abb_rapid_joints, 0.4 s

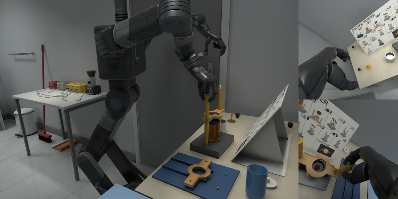R joints 107 30 -119 126 61 -88 132, 400 -136 258, 0 0 -100, 85 -53 0, 19, tips 14 31 124, 26 64 126, 5 66 126, -10 43 56, -22 42 51. L joints -30 118 37 115 96 -49 28, 449 289 417, 0 0 -100, -95 30 0, 70, tips 15 -4 124, 24 -89 126, 6 -90 126, -10 -40 66, -22 -39 59. Torso joints 374. Base. Camera 370 -1037 503, -23 94 -27, 97 23 -5
T_ROB_R: MoveAbsJ [107.1,29.6,-119.2,126.0,60.5,-88.1,132.0], vmax, fine, tool0;
T_ROB_R: g_MoveTo 18.7;
T_ROB_R: Set_thumb [14.1,31.3,124.4];
T_ROB_R: Set_index [25.5,63.6,125.8];
T_ROB_R: Set_middle [5.1,66.3,125.8];
T_ROB_R: Set_ring [-10.0,42.6,56.3];
T_ROB_R: Set_little [-22.1,42.1,51.3];
T_ROB_L: MoveAbsJ [-29.8,117.7,36.8,114.6,96.4,-49.4,28.5], vmax, fine, tool0;
T_ROB_L: g_MoveTo 70.2;
T_ROB_L: Set_thumb [14.8,-4.1,124.4];
T_ROB_L: Set_index [23.8,-88.9,125.9];
T_ROB_L: Set_middle [6.2,-89.7,125.7];
T_ROB_L: Set_ring [-10.2,-40.0,66.0];
T_ROB_L: Set_little [-21.5,-39.1,59.4];
Set_torso [374.5];
Set_base [0.0,0.0,0.0];

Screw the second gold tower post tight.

T_ROB_R: MoveAbsJ [111.0,42.7,-125.3,131.8,46.0,-63.4,98.3], vmax, fine, tool0;
T_ROB_R: g_MoveTo 23.1;
T_ROB_R: Set_thumb [15.1,28.0,124.4];
T_ROB_R: Set_index [24.0,66.1,125.5];
T_ROB_R: Set_middle [6.1,66.7,125.8];
T_ROB_R: Set_ring [-10.0,41.1,63.2];
T_ROB_R: Set_little [-21.9,40.1,56.0];
T_ROB_L: MoveAbsJ [-29.8,117.7,36.8,114.5,96.5,-49.4,28.3], vmax, fine, tool0;
T_ROB_L: g_MoveTo 70.5;
T_ROB_L: Set_thumb [14.9,-4.2,124.4];
T_ROB_L: Set_index [23.8,-89.1,125.9];
T_ROB_L: Set_middle [6.1,-89.9,125.7];
T_ROB_L: Set_ring [-10.2,-40.0,65.4];
T_ROB_L: Set_little [-21.3,-39.1,59.5];
Set_base [0.0,0.2,0.0];
